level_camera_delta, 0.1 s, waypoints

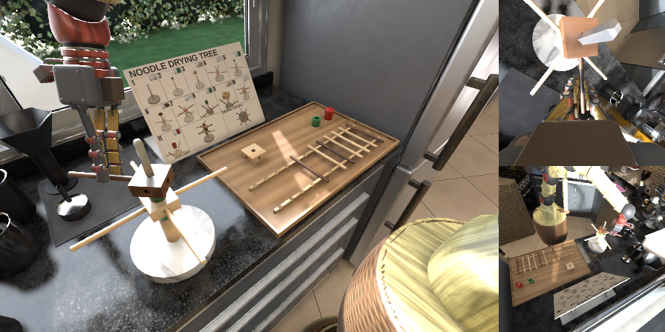R -267 311 340, -4 93 -37, -11 -38 -92, 9. Camera 536, -1 67 75, 100 1 0

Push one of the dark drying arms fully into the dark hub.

R503500500500500500491
